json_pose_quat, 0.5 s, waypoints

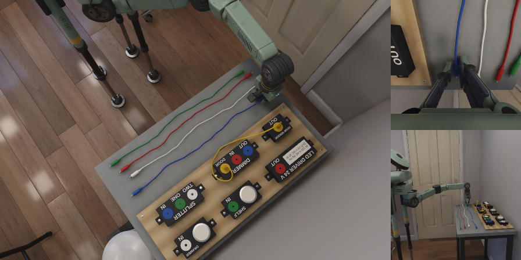R 817 276 19, 0 5 -100, -100 -1 0, 13. Base. Camera 983 -157 1011, -21 16 -96, 60 80 0
{"arm": {"position": [0.817, 0.276, 0.019], "rotation": [0.019, -0.709, 0.704, 0.019], "gripper": 0.013}, "base": [0.000, 0.000, 0.000]}

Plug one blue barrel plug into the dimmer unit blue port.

{"arm": {"position": [0.817, 0.276, 0.020], "rotation": [0.014, -0.706, 0.708, 0.017], "gripper": 0.000}}
